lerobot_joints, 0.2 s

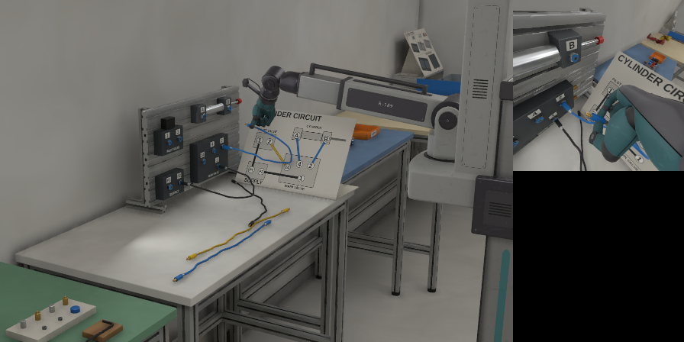R joints -4 97 122 -23 -73 87, 754 -3 224, 30 28 -91, 31 -93 -18, 0, tips 17 38 103, 20 58 104, 7 33 70, -8 29 64, -17 31 56. Torso joints 697. Base. Camera -469 2328 809, 44 -86 -27, -89 -46 0
{"j1.pos": -3.9, "j2.pos": 97.1, "j3.pos": 122.4, "j4.pos": -22.6, "j5.pos": -72.8, "j6.pos": 86.7, "grip.pos": 0, "thumb_x.pos": 17.3, "thumb_y.pos": 38.1, "thumb_z.pos": 103.3, "index_x.pos": 19.7, "index_y.pos": 58.2, "index_z.pos": 103.6, "middle_x.pos": 6.6, "middle_y.pos": 32.8, "middle_z.pos": 70.2, "ring_x.pos": -7.8, "ring_y.pos": 28.8, "ring_z.pos": 64.3, "little_x.pos": -17.1, "little_y.pos": 31.0, "little_z.pos": 56.5, "t1.pos": 696.9, "forward.pos": 0.0, "left.pos": 0.0, "turn_left.pos": 0.0}

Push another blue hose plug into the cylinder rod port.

{"j1.pos": -2.8, "j2.pos": 99.4, "j3.pos": 148.5, "j4.pos": -24.1, "j5.pos": -77.8, "j6.pos": 87.1, "grip.pos": 1, "thumb_x.pos": 19.7, "thumb_y.pos": 53.4, "thumb_z.pos": 93.4, "index_x.pos": 22.1, "index_y.pos": 43.6, "index_z.pos": 93.8, "middle_x.pos": 6.6, "middle_y.pos": 32.5, "middle_z.pos": 70.4, "ring_x.pos": -8.0, "ring_y.pos": 28.6, "ring_z.pos": 63.8, "little_x.pos": -16.5, "little_y.pos": 31.0, "little_z.pos": 57.5, "t1.pos": 696.9, "forward.pos": 0.0, "left.pos": -0.2, "turn_left.pos": 0.0}
